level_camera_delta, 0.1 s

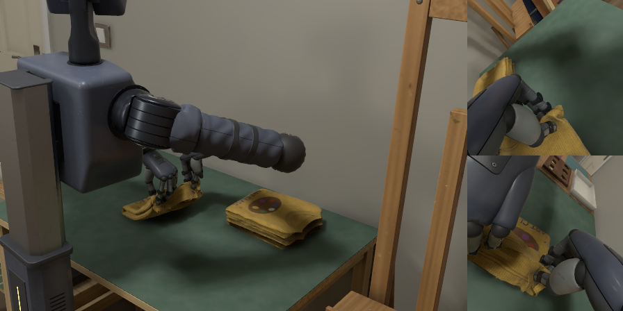R -105 763 1633, 0 100 -1, -72 0 69, 3, tips 18 36 125, 21 56 127, 1 53 126, -13 48 122, -28 49 110. L -190 765 1523, -1 100 0, -81 0 58, 6, tips 15 -29 124, 22 -49 125, 4 -49 126, -13 -47 122, -27 -49 109. Base. Camera 858, 1 38 93, 100 -3 0

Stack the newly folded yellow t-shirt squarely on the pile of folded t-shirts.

R500499500500500500497t504545474i498470486m504486493r500499500l500500500 L500499500500500500494t506456478i496525486m501514492r500501499l500500500
